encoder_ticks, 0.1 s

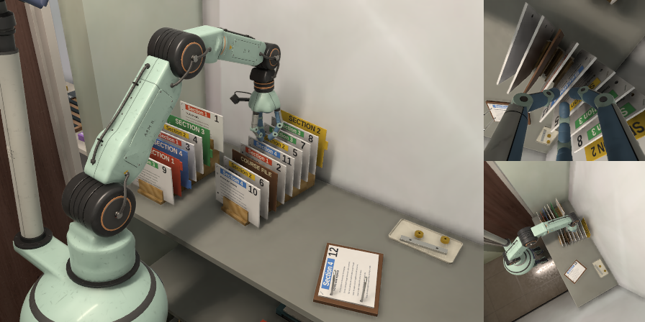R joints 1 33 74 -4 68 5, 578 -24 228, -1 -6 -100, 100 -7 -1, 18, tips 0 -17 147, 15 8 146, -14 9 147. Torso joints 300. Base. Camera -505 -769 949, 67 52 -53, 61 -79 0
2058,2419,2887,2008,2825,2102,18,0,-17,147,15,8,146,-14,9,147,300,0,0,2048

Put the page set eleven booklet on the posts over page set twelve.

2061,2421,2889,2042,2799,2133,18,0,-17,147,15,8,146,-14,8,147,300,0,0,2048
